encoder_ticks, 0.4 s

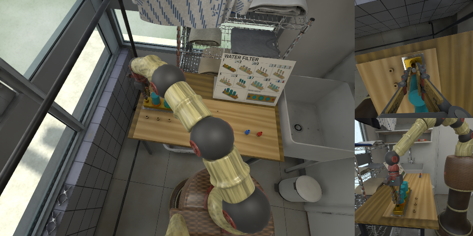R joints -35 60 21 49 0 50 140, 666 438 120, 0 0 -100, 96 -27 0, 12. Torso joints 400. Base. Camera 44 202 1069, 44 2 -90, 5 -100 0
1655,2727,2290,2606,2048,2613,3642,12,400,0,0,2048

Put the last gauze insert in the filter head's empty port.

1652,2737,2287,2598,2048,2613,3646,0,400,0,0,2048
